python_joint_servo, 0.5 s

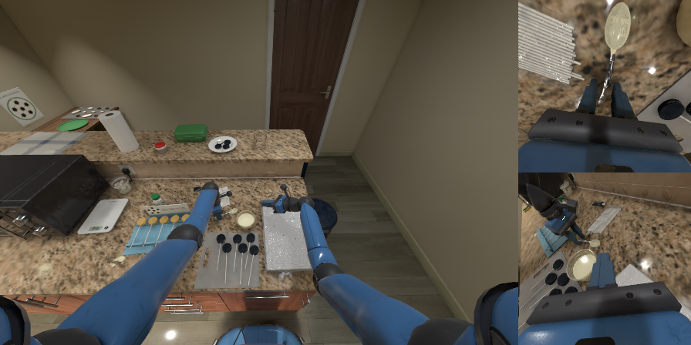R joints 0 23 64 61 -66 114, 656 -41 1031, 38 80 -46, 82 -52 -22, 0. L joints 0 42 33 1 -76 112, 652 215 930, 0 -2 -100, -92 -39 0, 28. Torso joints 845. Base. Camera 113 -1 1775, 72 -1 -69, -2 -100 0
right.servo_j([0.007, 0.401, 1.111, 1.071, -1.153, 1.982])
right.gripper.move(0.000)
left.servo_j([0.004, 0.742, 0.584, 0.016, -1.323, 1.958])
left.gripper.move(0.028)
torso.move(0.845)
base.move(0.000, 0.000, 0.000)

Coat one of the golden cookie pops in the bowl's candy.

left.servo_j([0.005, 0.754, 0.617, 0.018, -1.413, 1.922])
